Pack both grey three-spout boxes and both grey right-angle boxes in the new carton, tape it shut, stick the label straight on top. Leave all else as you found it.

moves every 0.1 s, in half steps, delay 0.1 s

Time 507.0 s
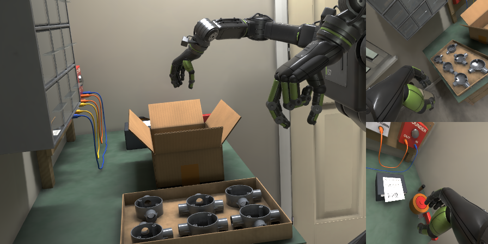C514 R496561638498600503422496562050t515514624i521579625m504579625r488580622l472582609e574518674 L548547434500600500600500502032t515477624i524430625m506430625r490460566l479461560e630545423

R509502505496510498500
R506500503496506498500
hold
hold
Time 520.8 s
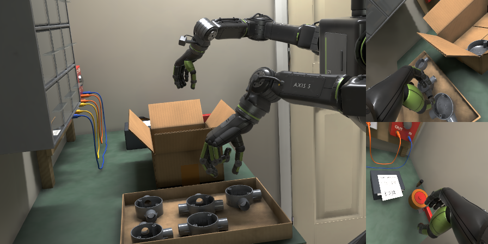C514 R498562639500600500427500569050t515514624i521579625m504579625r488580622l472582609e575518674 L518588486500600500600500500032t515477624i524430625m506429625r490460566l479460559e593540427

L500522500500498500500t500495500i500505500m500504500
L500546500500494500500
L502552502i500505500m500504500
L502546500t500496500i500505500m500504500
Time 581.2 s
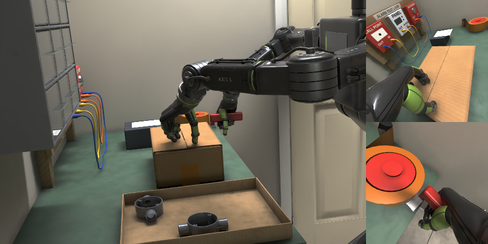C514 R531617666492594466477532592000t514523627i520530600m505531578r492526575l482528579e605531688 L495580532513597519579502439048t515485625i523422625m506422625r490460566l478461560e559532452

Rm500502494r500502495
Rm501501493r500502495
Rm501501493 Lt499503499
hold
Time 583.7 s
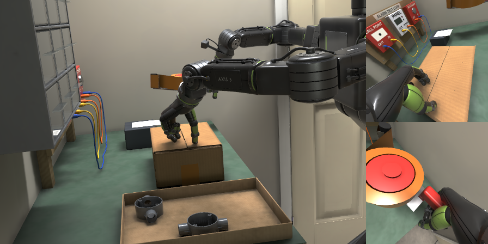C514 R519573650493594468439522576000t514523627i520530601m506532577r492526574l482527577e605527688 L495580532513597519579501439048t515485625i523422625m506422626r490460566l478461560e560532452

R461410443514454518500
R459408442518450518500
R457414440522446519500 Lm500494501
R458418438526442519500 Lt499500500
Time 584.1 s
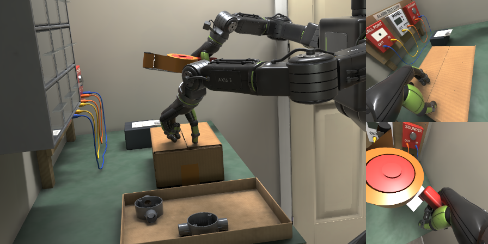C514 R510554638492597478414505551000t514523627i520530601m506532577r492526574l482527577e596520685 L495580532513597520579502439049t515485624i523422625m506422626r490460566l478461560e560533452

R461426441530442520500
R465436441534444520500
R469446446536446519500
R470452448538446519500e473470478
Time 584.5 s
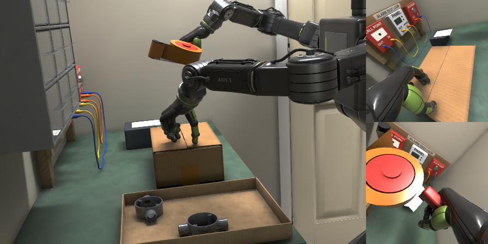C514 R501540626485599498401485508000t514523627i520530601m506532577r492526574l482527577e586513680 L495580532513597519579501439049t515485624i523422625m506421625r490460566l478461560e560533452

R472458452540448519500
R474464452542450520500 Lt499500501
R476470455544452520500 Lm500495502
R477476457546454520500
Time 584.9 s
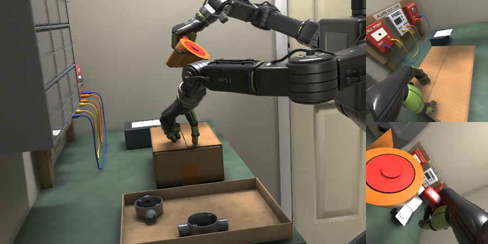C514 R494532616467592522410477463000t514523627i520530601m506532577r492526574l482527577e580507675 L495580532513597519579501439048t515485625i523422625m506421625r490460566l478461560e560533452

R479478459548454520500
R481482461546456518500e482484482
R481484461548458520500e482482480
R481486463550462523500e482486480 Lt499500499
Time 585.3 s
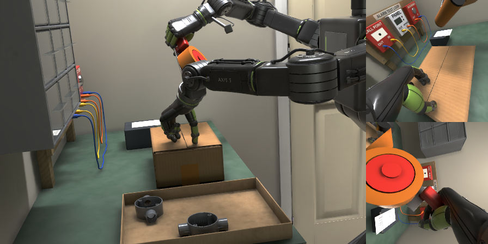C514 R488527608444573539432486428000t514523627i520530601m506532577r492526574l482527577e575504670 L495580532513597520579502439048t515485625i523422625m506421625r490460566l478461560e560533452

R481490463550462523500e484490482
R480490465550462523500e486490482
R482490467552464523500
R482494469553468523500
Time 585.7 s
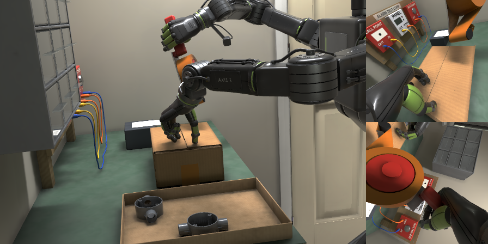C514 R482525600421543543457509410000t514523627i520530601m506532577r492526574l482527577e571501666 L495580532513597520579502439048t515485624i523422625m506421625r490460566l478461560e560533452

R480496469553470525500
R480496469555468525500
R483496476548472522500
R486494480538478519500e493490489
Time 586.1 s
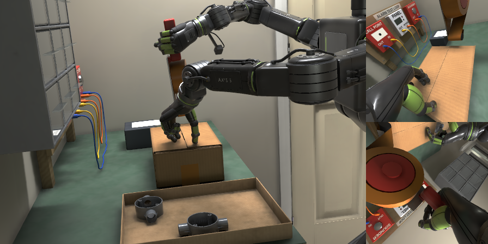C514 R477523593406509533473540412000t514523627i520530601m506532577r492526574l482527577e568500662 L495580532513597520579502439048t515485624i523422625m506421625r490460566l478461560e560533452

R493496489523488509500
hold
hold
hold
Lm499496501
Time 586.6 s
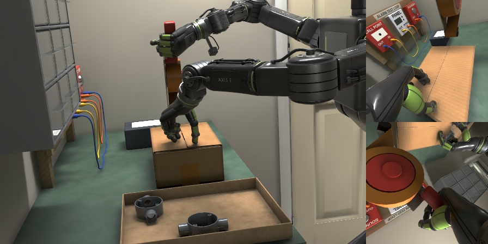C514 R476522591404499526477550417000t514523627i520530601m506532577r492526574l482527577e567499661 L495580532513597520579502439048t515485624i523422625m506421625r490460566l478461560e560533452

Lt499500500
R502498502 Lt499500500
Lt499500501
hold
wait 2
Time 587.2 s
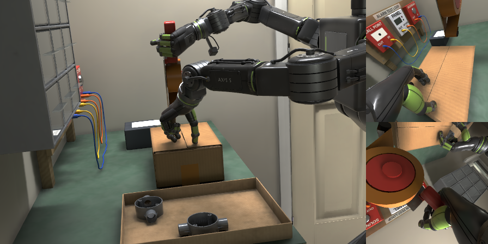C514 R476522592404499526477550416000t514523627i520530601m506532577r492526574l482527577e567499661 L495580532513597520579502438048t515485625i523422625m506421625r490460566l478461560e560533452

R501522496498498498500
R499548494497496496500 Lm500496502
R499560494497494496500
R499554492496494498500
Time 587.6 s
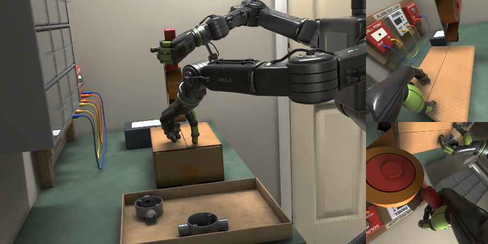C514 R475529591403501524479548415000t514523627i520530601m506532577r492526574l482527577e566502662 L495580532513597520579502439048t515485625i523422625m506421625r490460566l478461560e560533452

R502542484496494498500
R503526476 Lt499500499
R504512470498498498500
R504502472
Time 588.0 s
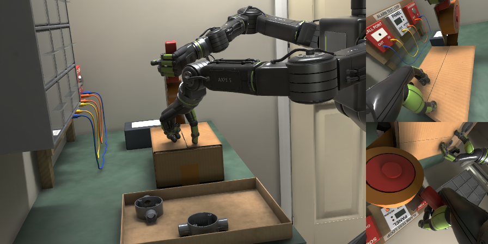C514 R475538587402502521482546413000t514523627i520530601m506532577r492527574l482527577e563509662 L495580532513597520579502439048t515485625i523422625m506422625r490460566l478461560e560533452

R505486476 Lm500496501
R507470479500500498500
R506460483e500470486 Lt500499500
R506458483498502498500e500470484
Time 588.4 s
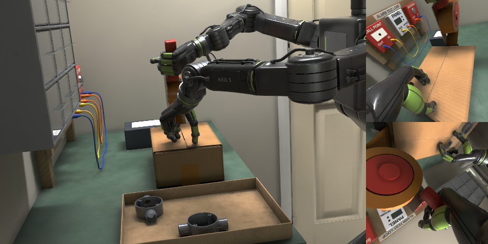C514 R475535583402501520483549415000t514522627i520529600m506532577r492527573l482527577e561507659 L495580532513597519579501439049t515486624i523422625m506422625r490460566l478461560e560533452

R505462474502502498500e495470477
R507468465506502499500e488470466 Lt500498500
R506484450508502499500e482472455
R508498440510502499500e475478444
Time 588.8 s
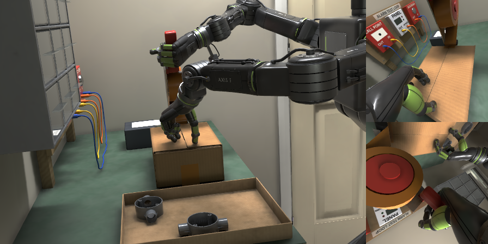C514 R476528578402499521482554418000t514522627i520529600m506532576r492527573l482527577e560500654 L495580532513597520579502439048t515485624i523422625m506421625r490460566l478461560e560533452

R508502435510500499500e471484440
R508502437508500499500e473488440
R508502439504500501500e477490441 Lt500501500
R509500445502500500500e481494445
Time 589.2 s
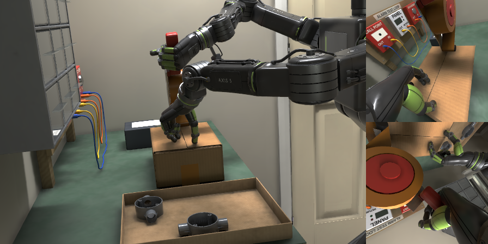C514 R477529563402497521482560422000t514522627i520529600m506532576r492527573l482527577e554496641 L495580532513597520579502438047t515484624i523422625m507421625r490460566l478461560e560533452

R506500467502500500500e488498466
R503500490e496500487
Re500500500 Lm499497502
hold
